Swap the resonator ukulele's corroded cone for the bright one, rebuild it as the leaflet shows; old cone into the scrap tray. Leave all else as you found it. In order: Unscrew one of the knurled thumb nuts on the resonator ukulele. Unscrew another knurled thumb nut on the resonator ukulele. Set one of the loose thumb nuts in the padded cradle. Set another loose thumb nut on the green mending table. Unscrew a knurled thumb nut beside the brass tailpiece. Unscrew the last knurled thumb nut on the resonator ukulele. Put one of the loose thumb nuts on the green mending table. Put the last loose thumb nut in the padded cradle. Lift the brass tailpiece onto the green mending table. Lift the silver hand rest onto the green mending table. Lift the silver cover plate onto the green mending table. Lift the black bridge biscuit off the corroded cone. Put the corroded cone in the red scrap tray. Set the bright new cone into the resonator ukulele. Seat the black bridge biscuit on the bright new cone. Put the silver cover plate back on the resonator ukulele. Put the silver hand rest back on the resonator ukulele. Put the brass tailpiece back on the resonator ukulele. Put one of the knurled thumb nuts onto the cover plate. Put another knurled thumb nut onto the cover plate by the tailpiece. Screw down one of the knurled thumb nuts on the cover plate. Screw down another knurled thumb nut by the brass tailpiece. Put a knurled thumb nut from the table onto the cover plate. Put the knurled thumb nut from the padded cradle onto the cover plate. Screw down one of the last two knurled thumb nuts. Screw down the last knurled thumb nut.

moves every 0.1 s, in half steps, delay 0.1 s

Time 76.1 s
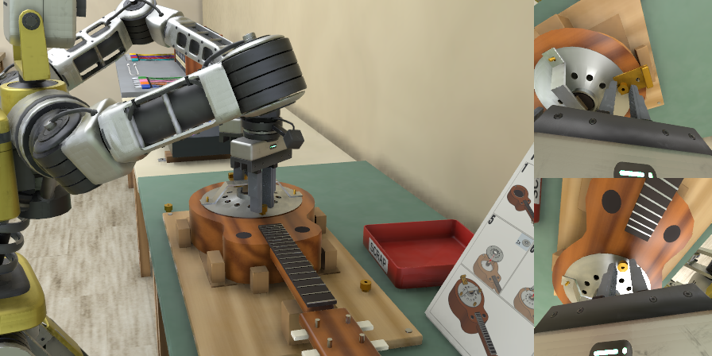C519 R497605511500600500437500423022e498535440 L488604551500600500537500593022e433530595

R500500500500406500500 L500500500500406500500
R500500500500386500500 L500500500500386500500
R500500500500384500500e504512499 L500500500500384500500e493470474
R500500500500384500500 L500500498500384500500
R500500500500382500500 L500500498500382500500
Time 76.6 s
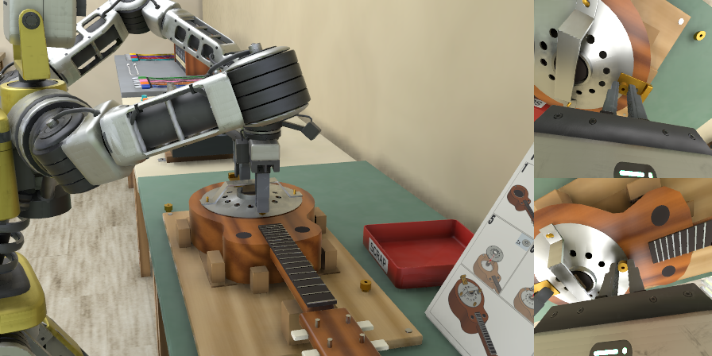C519 R497605510500600500511500401017e500538439 L488604551500600500459500591016e432524590

R500500500500382500500 L500500498500382500500
R500500500500392500500e504510503 L500500498500392500500
R500500500500432500500 L500500498500434500500
R500500502500484500510 L500500498500484500510
R500500502500546500506 L500500498500546500507
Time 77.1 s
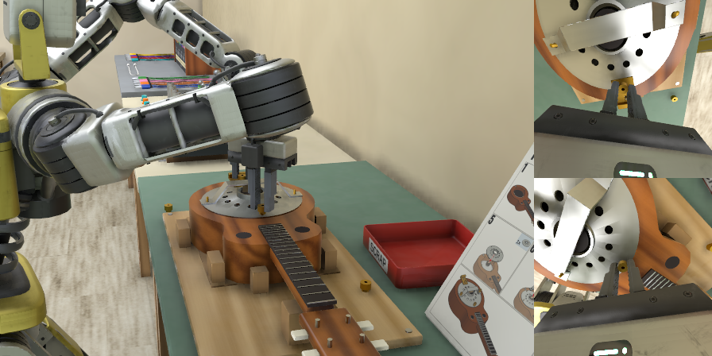C519 R498605510500600500588500452017e501541439 L488604551500600500402500519017e431517583

R500500500500594500500e496486501 L500500500500594500500
R500500500500614500500 L500500502500614500500
R500500500500616500500 L500500502500618500500e505526527
R500500500500616500500 L500502500500618500500
R500500500500618500500e493482503 L500500500500616500500
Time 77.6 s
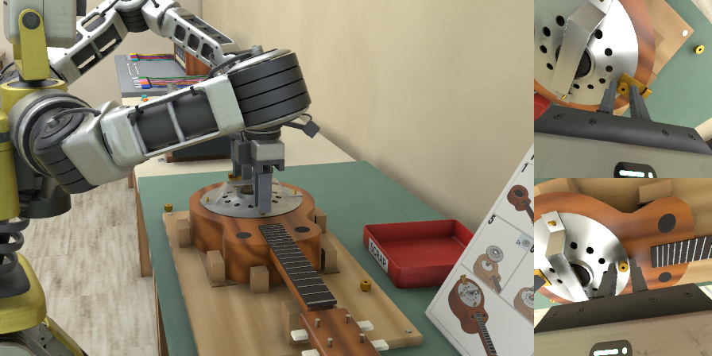C519 R498605510500600500516500401023e500539439 L488604551500600500455500589023e432523589

R500500500500618500500 L500500500500616500500
R500500500500608500500 L500500500500608500500
R500500500500566500500 L500500500500568500500
R500500500500516500477 L500500500500516500477
R500500500500454500500e502500500 L500500500500454500500e496484491
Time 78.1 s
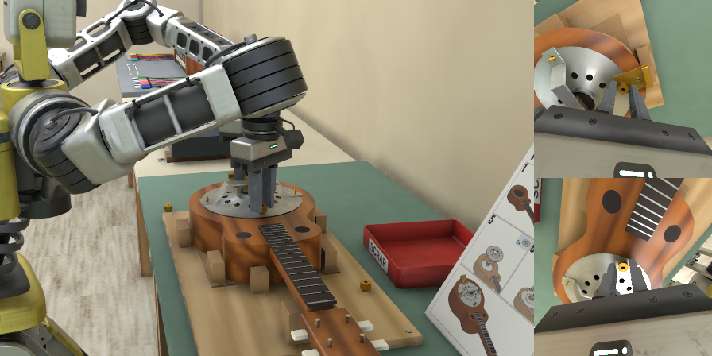C519 R498605511500600500437500423023e499535440 L488604551500600500537500593023e433530595

R500500498500406500500 L500500500500406500500
R500500500500386500500 L500500500500386500500
R500500500498384500500 L500500500500382500500
R500500500500384500500e504512499 L500500500500382500500e494468470
R500500500500382500500 L500500500500384500500
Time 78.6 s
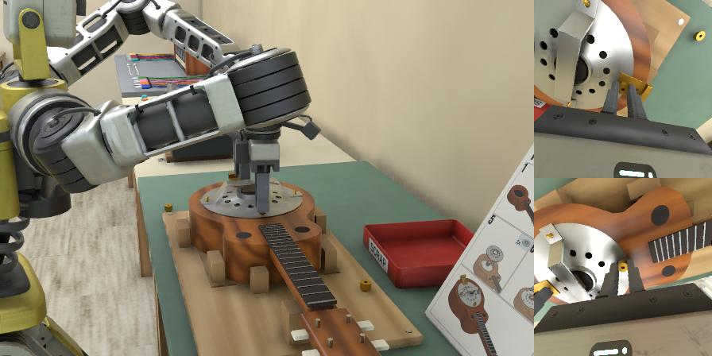C519 R497605510500600500522500402016e500538439 L488604551500600500449500586016e432524591

R500500500500382500500 L500500498500384500500
R500500500500392500500 L500500498500392500500
R500500502500432500500e502506500 L500500500500432500500
R500500502500484500510 L500500500500484500510
R500500502500546500507 L500500498500546500507
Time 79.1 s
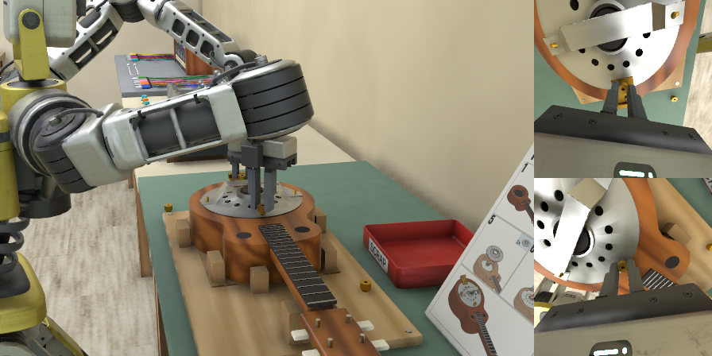C519 R498605510500600500588500452016e501542439 L488604551500600500402500519016e431518583

R500500500500594500500e496486501 L500500500500594500500
R500500500500614500500 L500500502500614500500
R500500500500616500500 L500500500500616500500e505526527
R500500500500616500500 L500500500500616500500
R500500500500618500500e493480503 L500500500500618500500
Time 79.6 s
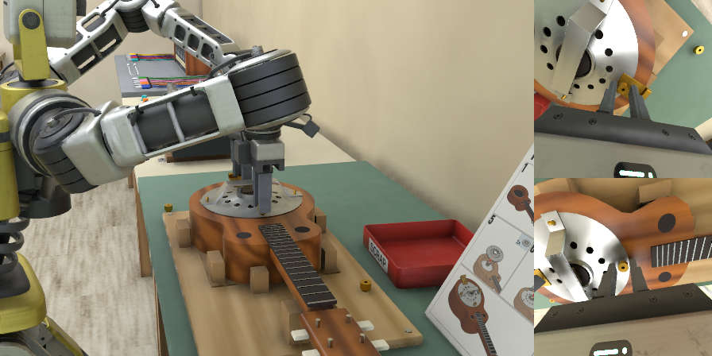C519 R497605510500600500516500401023e500539439 L488603551500600500455500589023e432523589

R500500500500618500500 L500502502500618500500
R500500500500608500500 L500502500500608500500
R500500500500568500500 L500500500498566500500
L502498500498524500500
L500500500500504500500
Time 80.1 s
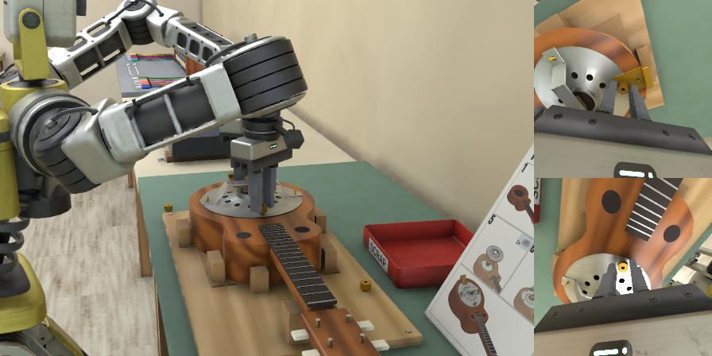C519 R498605510500600500436500423023e499535440 L488604551500600500538500593023e433530595

hold
R500500500500500500500
hold
R500500500500492500477 L500500500500492500477
R500500500500450500500 L500500500500450500500e496482487
R500500500500406500500e502508498 L500500500500406500500
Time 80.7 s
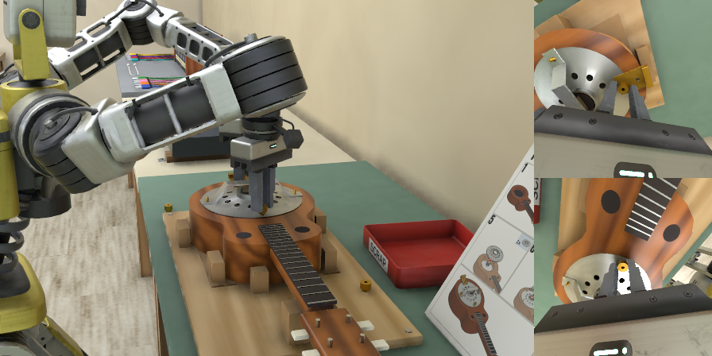C519 R497605511500600500437500422016e499535440 L488604551500600500536500593023e433530595

R500500500500388500500 L500500500500388500500
R500500500500384500500 L500500500500384500500
R500500500500382500500 L500500500500382500500
R500500500500382500500e504512499 L500500500500382500500
R500500500500384500500 L500500500500384502500
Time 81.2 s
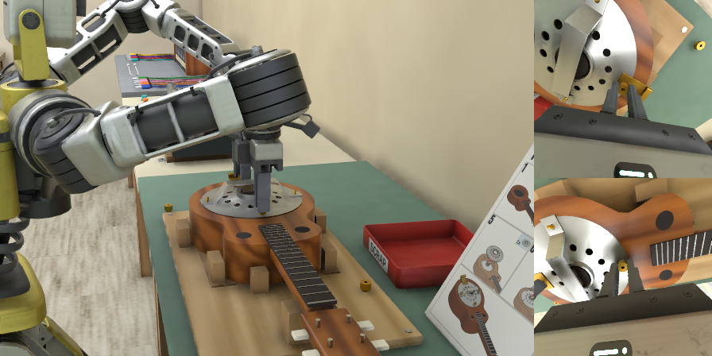C519 R497605510500600500533500406016e500539439 L488604551500600500440500580017e432523589

R500500500500392500500 L500500500500392502500e495472462
R500500502500432500500 L500500500500432500500
R500500502500484500510 L500500500502484500510
R500500502500544500507 L500500500502546500506
R500500500500594500500e496484501 L500500500500594500500
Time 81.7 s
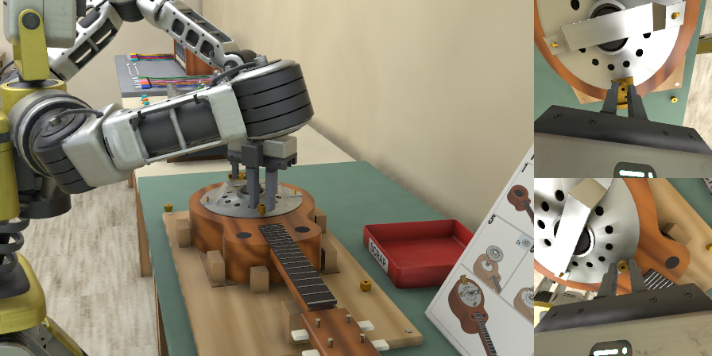C519 R497605510500600500588500452021e501542439 L488604551500600499402500518017e431517583

R500500500500614500500 L500500500500614500500
R500500500500616500500 L500500500500618500500
R500502498500616500500e494484501 L500500500500618500500
R500500500500618500500 L500500500500616500500
R500498502500618500500 L500500500500616500500
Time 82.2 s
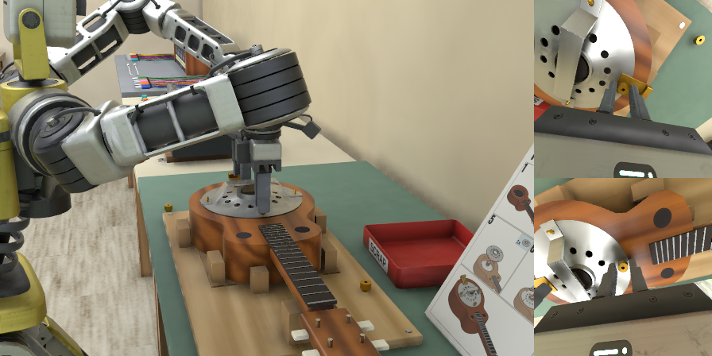C519 R498605510500600500505500400023e500538439 L488603551500600500465500594023e432525591

R500500500500608500500 L500500500500608500500
R500500500500568500500e495488503 L500500500498566500500
R500500500500516500477 L500500500498516500477
R500500500500454500500 L500500500500454500500e496484487
R500500500500406500500 L500500500500406500500
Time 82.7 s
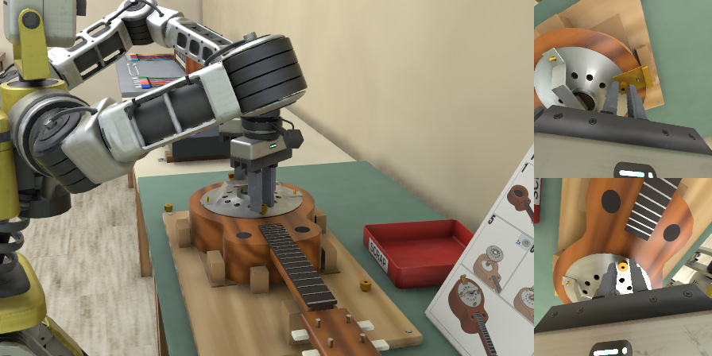C519 R497605511500600500437500422017e499535440 L488603551500600500536500593016e433530595

R500500500500386500500e505512497 L500500500500386500500
R500500500500382500500 L500500500500384500500
R500500500500382500500 L500500500500384500500
R500500500500384500500 L500500500500382502500
R500500500500384500500e504512499 L500500500500382502500e495470462
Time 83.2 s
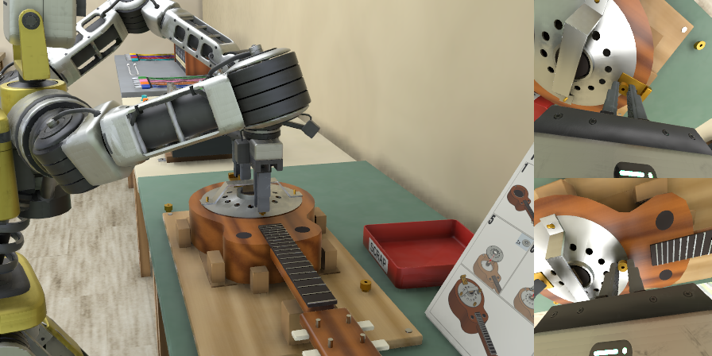C519 R497605510500600500533500406016e500539439 L488603551500600500440501580016e432523590

R500500502500390500500 L500500500502392500500
R500500502500432500500 L500500500502434500500
R500500502500484500510 L500500500500484500510
R500500502500546500507 L500500498500546500507
R500500500500594500500e496486501 L500500500500594500500
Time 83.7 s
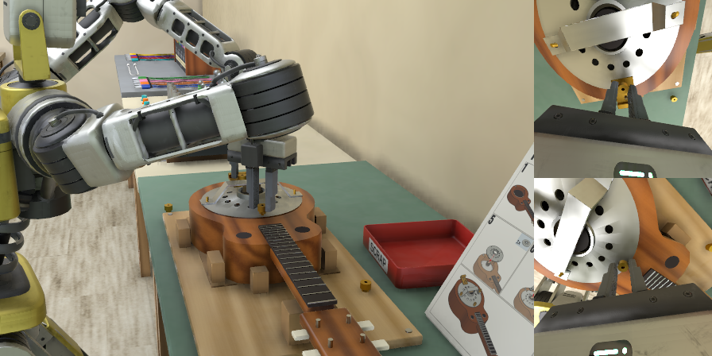C519 R497604510500600500587500451026e501542439 L488603551500600500402500520026e431517583

R500500500500614500500 L502500500500614500500
R500500500500616500500 L500500500500616500500
R500500500500616500500e494482501 L500500500500616500500
R500500500500618500500 L500502500500616500500
R500500500500618500500 L500502502500618500500
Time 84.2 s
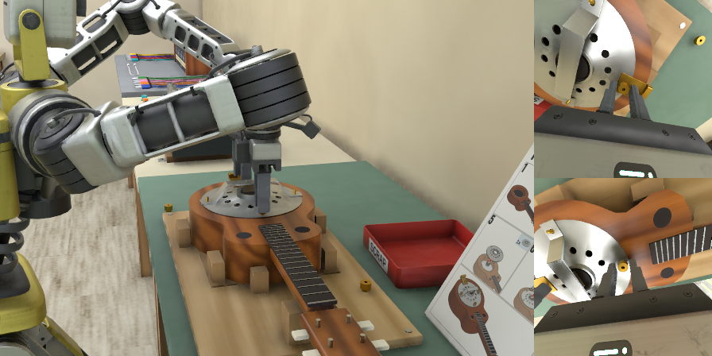C519 R497605510500600500505500400023e500538439 L488603551500600500465500594023e432525591

R500500500500608500500e493484503 L500500500500610500500e505522517
R500500500500568500500 L500500500500566500500
R500500500500516500477 L500500500500514500477
R500500500500454500500 L500500500500454500500
R500500500500406500500 L500500500500406500500
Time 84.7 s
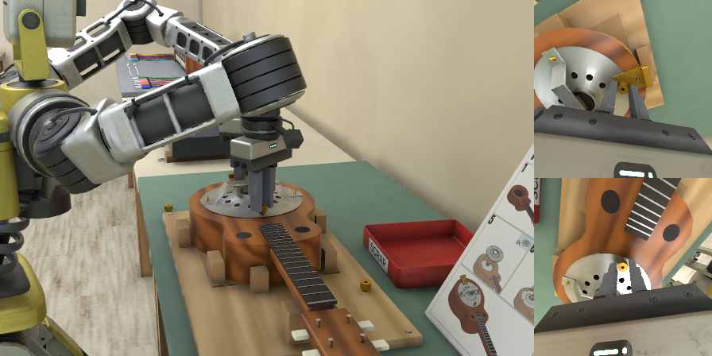C519 R497605511500600500437500422017e499535440 L488603551500600500536500593016e433530595

R500500500500386500500e505514497 L500500500500386500500
R500500500500382500500 L500500500500384500500e493468474
R500500500500382500500 L500500500500384500500
R500500500500384500500 L500500500500384500500
R500500500500384500500e504512499 L500500500500382500500
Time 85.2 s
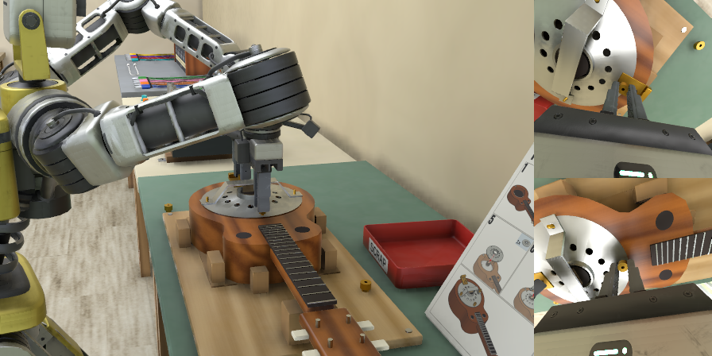C519 R497604510500600500533500406017e500539439 L488603551500600500440500580016e432523589

R502500500500390500500 L500500500500390500500
R500500502500432500500 L500500500500432500500
R500500502500484500510 L500500500500486500510
R500500502500546500506 L500500500500546500507
R500500500500594500500e495484497 L500500500500594500500
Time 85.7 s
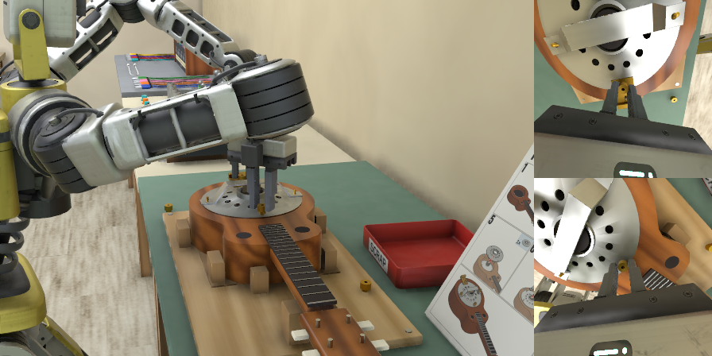C519 R497604510500600500587500451027e501542439 L488603551500600500402500520026e431518584

R500500500500614500500 L502500500500614500500
R500500500500616500500 L500500500500616500500e505526524
R500500500500618500500 L500500500500616500500
R500500500500618500500e494482501 L500500500500618500500
R500500500500616500500 L500500500500618500500
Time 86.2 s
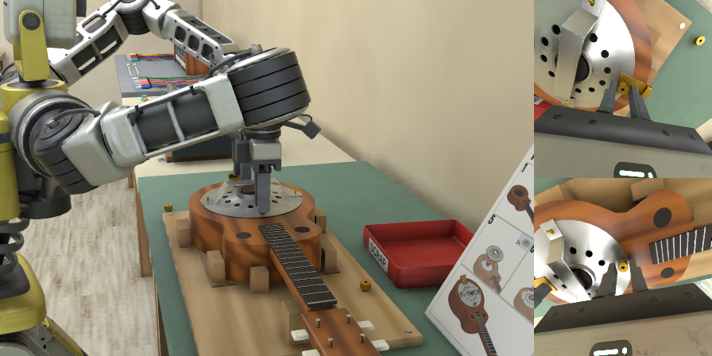C519 R497605510500600500505500400023e500538439 L488603551500600500465500594023e432525591

R500500500500608500500 L500500500500608500500
R500500500500568500500 L500500500500566500500
R500500500500516500477 L500500500500516500477
R500500500500454500500 L500500500500454500500
R500500500500406500500e504510499 L500500500500406500500e493474482
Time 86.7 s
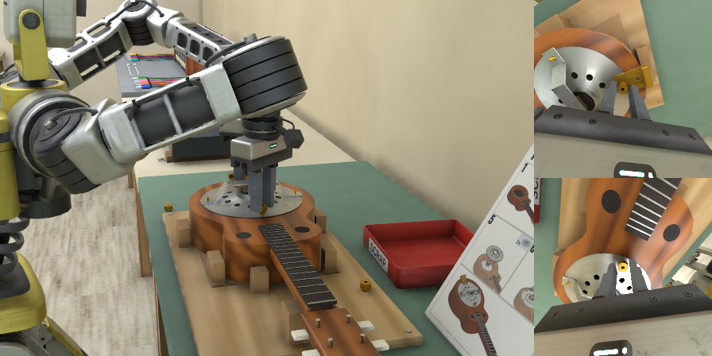C519 R497604511500600500437500422017e499535440 L488603551500600500536500593017e434531595

R500500500500386500500 L500500500500386500500
R500500500500384500500 L500500500500384500500
R500500500500384500500e505512497 L500500500500384500500
R500500500500382500500 L500500500500384500500
R500500500500382500500 L500500500502382500500
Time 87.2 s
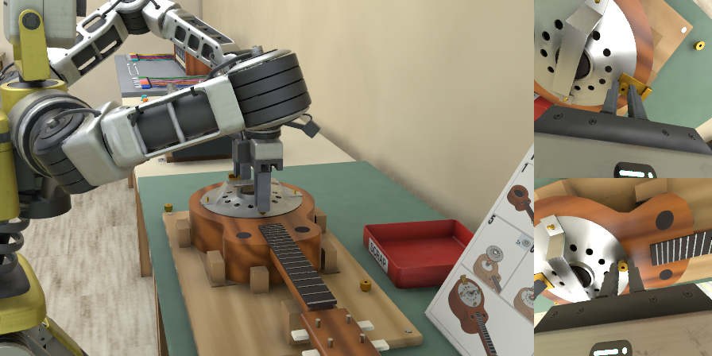C519 R497604510500600500522500402017e500539439 L488603551500600500449500586016e432523590

R500500500502392500500e503512496 L500500500502390500500e495470464
R500500500502432500500 L500500500500432500500
R500500500500484500510 L500500500500486500510
R500502502500546500506 L500500500500546500506
R500500500500594500500 L500500500500594500500
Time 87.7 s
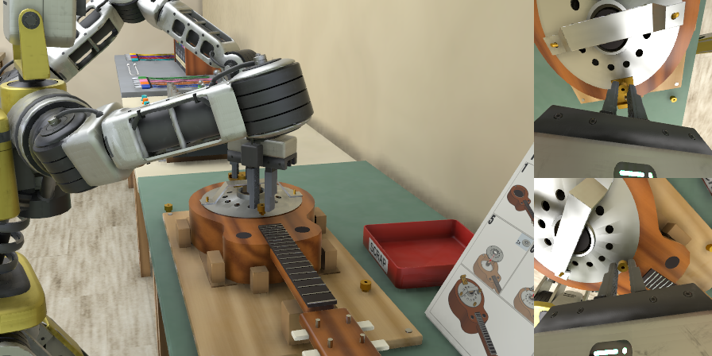C519 R497604510500600500587500451027e501541439 L488603551500600500402500520022e431518584

R500500500500614500500e495486503 L500500500500614500500
R500500500500616500500 L500500500500616500500
R500500500500616500500e493482503 L500500500500616500500
R500500500500618500500 L500500500500618500500e504526523
R500500500500618500500 L500500500498618500500
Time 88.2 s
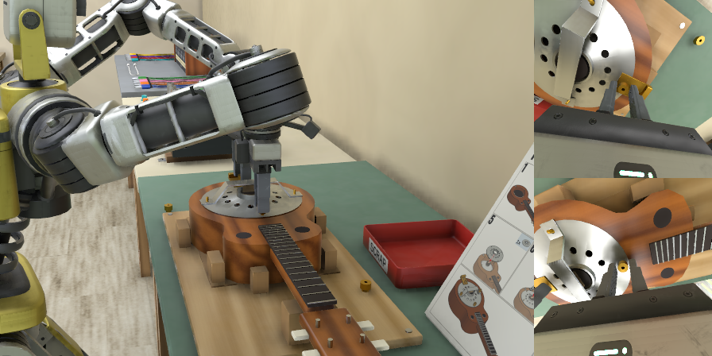C519 R497605510500600500505500400023e500538439 L488603551500600500465500594022e433526592

R500500500500608500500 L500500500500608500500
R500500500500568500500 L500502500500566500500
L500502500500524500500
hold
hold
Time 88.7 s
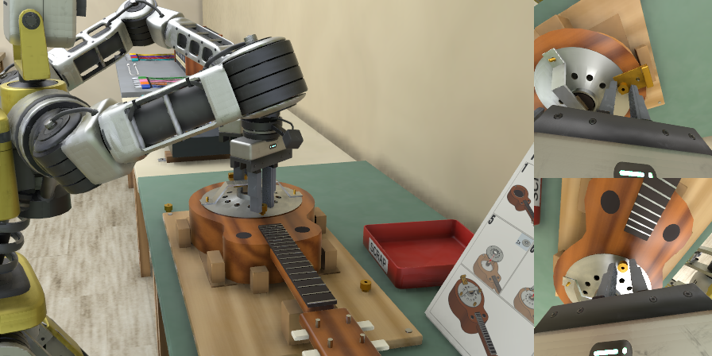C519 R497605510500600500436500424023e499535440 L488604551500600500538500592022e434531596

R500500500500450500477 L500498500500450500477e496484489
R500500500500402500500e504510499 L500498500500400500500
R500500500500384500500 L500500500500384500500
R500500500500382500500 L500502500500384500500
R500500500500384500500e504514499 L500500500500382500500
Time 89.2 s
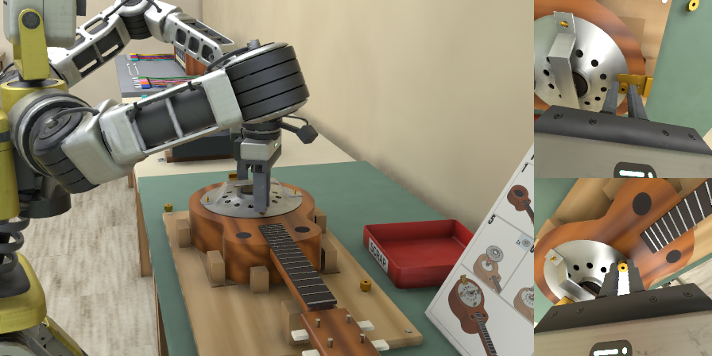C519 R497605510500600500489500401017e500537439 L488603551500600500480500598017e433526592

R500500500500384500500 L500500500500382500500
R500500500500382500500 L500500500500384500500e493470466
R500500500500390500500 L500500500500392500500
R500500500500432500500 L500500500500432500500
hold
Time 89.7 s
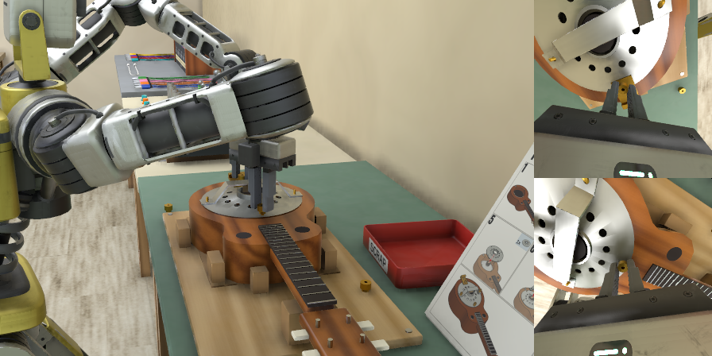C519 R497605510500600500583500444016e501542439 L488603551500600500404500528017e431519584

hold
L500500500500500500500
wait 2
R500498500 L500498500
R500494500 L500494500
R500492500e498490502 L500492500
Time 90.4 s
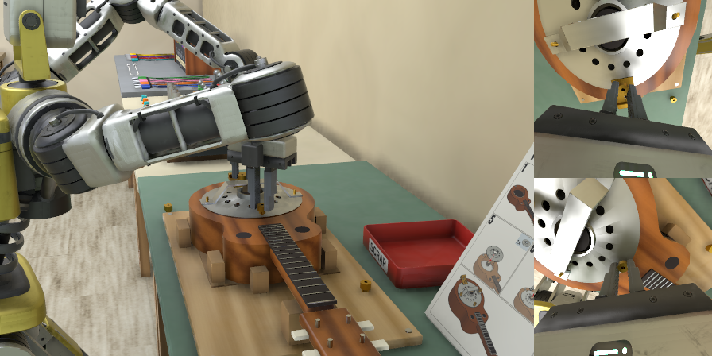C519 R497604510500600500588500453016e501542439 L488603551500600500402500518017e431518584

R500492500 L500490500
R500492502 L500492500
R500492500 L500492500
R500492500 L500494500
hold
